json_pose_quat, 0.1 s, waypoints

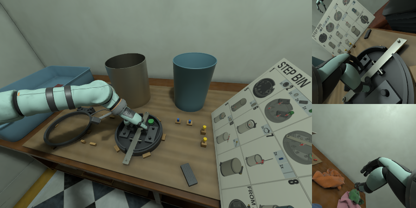R 475 -550 1168, 50 0 -87, 87 -1 50, 30, tips 13 18 104, 18 61 105, 3 61 105. L 506 200 840, 4 -3 -100, 1 100 -3, 16, tips 14 -19 91, 14 -59 92, 6 -37 62. Base. Camera 238 24 1236, 72 24 -65, 25 -96 -8
{"right": {"position": [0.475, -0.550, 1.168], "rotation": [0.183, 0.685, 0.681, 0.182], "gripper": 0.030, "thumb": [0.013, 0.018, 0.104], "index": [0.018, 0.061, 0.105], "middle": [0.003, 0.061, 0.105]}, "left": {"position": [0.506, 0.200, 0.840], "rotation": [0.022, 0.003, 1.000, -0.016], "gripper": 0.016, "thumb": [0.014, -0.019, 0.091], "index": [0.014, -0.059, 0.092], "middle": [0.006, -0.037, 0.062]}, "base": [0.000, 0.000, 0.000]}

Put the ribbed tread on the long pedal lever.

{"right": {"rotation": [0.185, 0.685, 0.680, 0.183], "index": [0.018, 0.060, 0.105], "middle": [0.003, 0.060, 0.105]}, "left": {"position": [0.506, 0.200, 0.855], "rotation": [0.016, 0.000, 1.000, -0.014], "thumb": [0.015, -0.019, 0.091], "index": [0.015, -0.059, 0.092]}}
